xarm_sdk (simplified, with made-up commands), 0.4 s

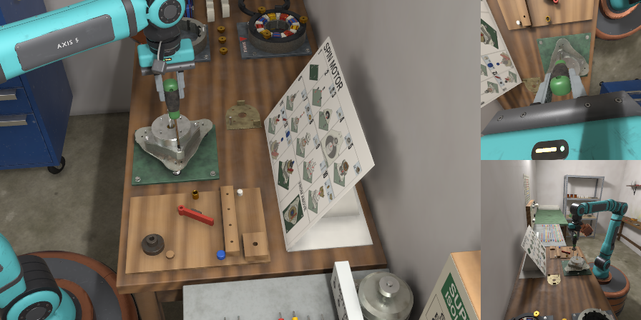R 510 58 1041, 0 0 -100, -97 26 0, 31. Camera 233 -841 1801, 30 62 -73, 89 -46 -1
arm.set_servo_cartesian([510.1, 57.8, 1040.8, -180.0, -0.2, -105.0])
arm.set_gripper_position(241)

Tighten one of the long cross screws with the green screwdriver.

arm.set_servo_cartesian([511.0, 56.5, 1039.8, -180.0, -0.1, -158.1])
arm.set_gripper_position(167)
